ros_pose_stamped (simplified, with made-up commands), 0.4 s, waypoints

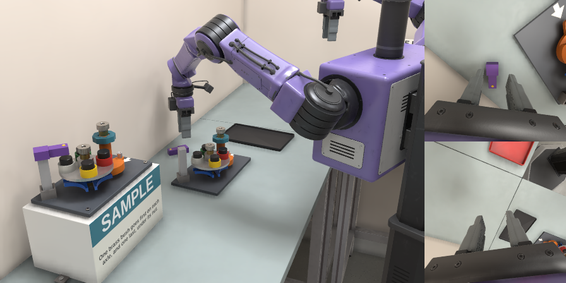R 449 -350 325, 0 0 -100, -82 57 0, 40. L 615 167 75, -1 0 -100, -88 47 1, 42. Base. Camera -473 1036 653, 68 -61 -41, -68 -74 -1
right_pose: {position: {x: 0.4492, y: -0.3496, z: 0.3252}, orientation: {x: -0.462, y: 0.887, z: 0.000, w: 0.002}}
right_gripper: {position: 0.0399}
left_pose: {position: {x: 0.6150, y: 0.1673, z: 0.0746}, orientation: {x: 0.517, y: -0.856, z: -0.003, w: 0.003}}
left_gripper: {position: 0.0424}
base: {forward: 0.0000, left: 0.0000, turn_left: 0.000}

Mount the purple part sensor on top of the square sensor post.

right_pose: {position: {x: 0.4492, y: -0.3497, z: 0.3252}, orientation: {x: -0.462, y: 0.887, z: 0.000, w: 0.002}}
left_pose: {position: {x: 0.6227, y: 0.1702, z: 0.0153}, orientation: {x: 0.593, y: -0.805, z: 0.000, w: 0.001}}
